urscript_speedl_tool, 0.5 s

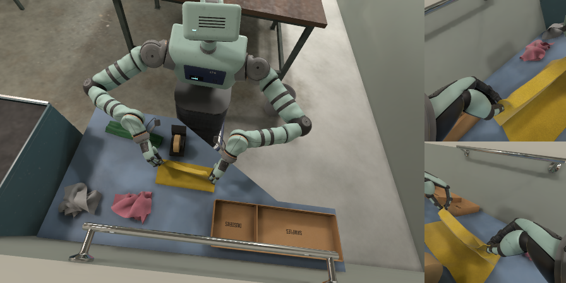R -129 791 275, 51 84 -18, 5 -24 -97, 0, tips 13 36 105, 18 43 106, 4 42 106. L 87 800 220, -29 95 -9, 28 17 94, 0, tips 14 -35 103, 18 -47 105, 3 -47 104. Base. Camera 875, 10 90 43, 99 -11 0

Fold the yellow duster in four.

speedl(in_tool([-0.035, -0.071, 0.079, -0.04, 0.05, -0.19]), a=5) # right
rq_move(255) # right
set_thumb([0.000, 0.000, 0.000]) # right
set_index([0.000, 0.000, 0.000]) # right
set_middle([0.000, 0.000, 0.000]) # right
speedl(in_tool([-0.012, 0.057, 0.075, 0.06, -0.07, 0.01]), a=5) # left
rq_move(255) # left
set_thumb([0.000, 0.000, 0.000]) # left
set_index([0.000, 0.000, 0.000]) # left
set_middle([0.000, 0.000, 0.000]) # left
set_base([0.000, 0.000, 0.000])
